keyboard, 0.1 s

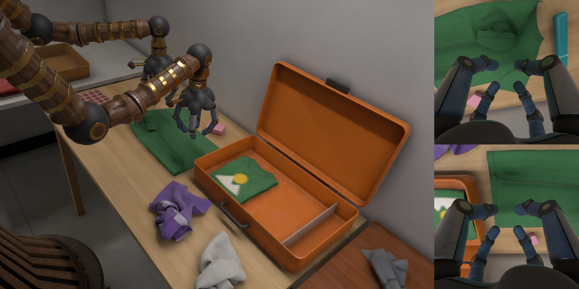R -22 714 1005, 0 100 0, 11 0 99, 49, tips 0 -34 178, 34 0 178, 0 34 179, -34 0 179. L -180 713 1236, 0 100 0, -93 0 37, 48, tips 0 34 179, 34 0 179, 0 -34 179, -34 0 179. Base. Camera 850, 5 61 79, 100 -8 0

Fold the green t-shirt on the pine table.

R> d6 r3 w4 x8 L> d9 r4 w5 e1 x8 thumb 0 -1 0
